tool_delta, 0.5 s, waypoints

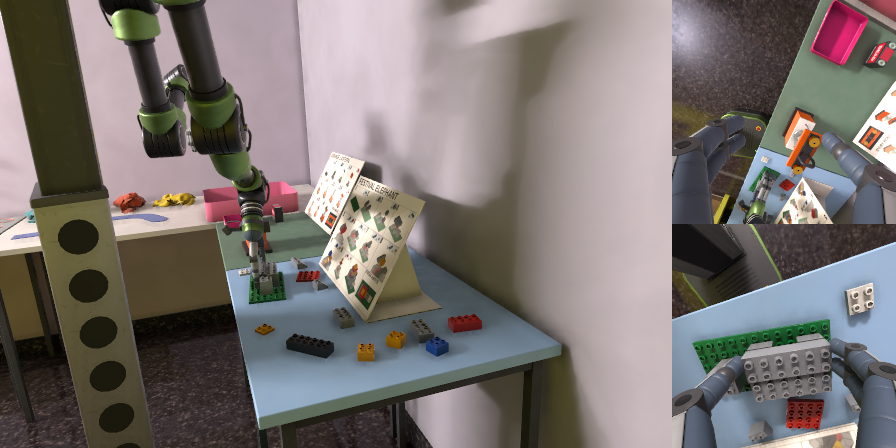R -246 439 1221, 0 100 1, -8 -1 100, 90, tips 0 -51 145, 12 55 147, -12 57 147. L -453 128 1640, 0 100 0, 82 0 57, 84, tips 0 51 146, 12 -50 147, -12 -50 147. Base. Camera 492, -2 26 97, 100 6 0

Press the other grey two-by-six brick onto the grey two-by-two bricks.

R498496518499501500485t500528497i500476500m500475500 L500500500500500500501t500500500i500500500m500500500 B500500500
